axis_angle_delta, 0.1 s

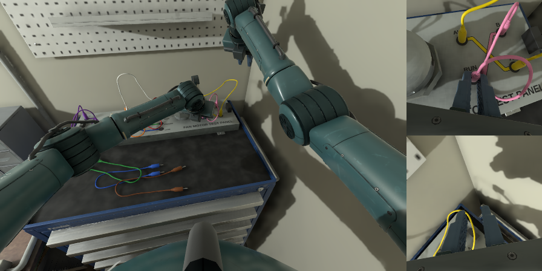R 732 -146 1198, 56 -29 -78, -46 -89 0, 22. L 669 1 1013, 60 -17 -78, -27 -96 0, 10. Base. Head 0 43. Camera 112 0 1426, 73 0 -68, 0 -100 0

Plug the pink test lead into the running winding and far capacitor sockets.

right position: 0.0 0.0 0.0; gripper: 4.0
left position: 0.0 0.0 0.2; rotation: 0.23 -0.97 -0.11 0.1; gripper: 2.2
base: 0.0 0.0 0.0
